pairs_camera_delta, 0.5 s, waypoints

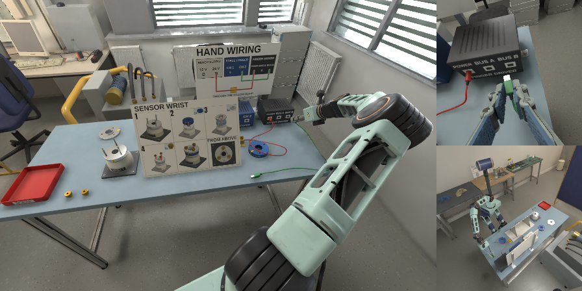R 394 -132 962, -21 5 98, 96 -19 21, 15. Base. Camera 666, 0 -71 -70

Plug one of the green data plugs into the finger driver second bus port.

position x=-1 y=-3 z=+35 rotation rx=+0.0 ry=+5.3 rz=+5.0 grip=-14 | base forward=+0 left=+0 turn_left=+0.0
